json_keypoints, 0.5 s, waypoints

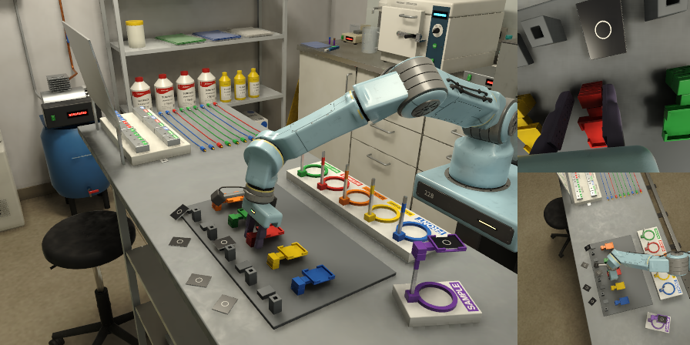R 727 -89 30, 24 0 -97, 0 -100 0, 36. Base. Camera 1141 680 612, -45 -78 -44, -87 50 -1
{"arm": {"points": [698.0, -89.7, 146.1, 726.9, -61.4, 29.7, 727.2, -117.4, 29.6]}, "base": [0.0, 0.0, 0.000]}

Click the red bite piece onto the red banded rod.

{"arm": {"points": [698.2, -88.9, 146.5, 727.1, -79.4, 30.0, 727.1, -99.4, 30.1]}}
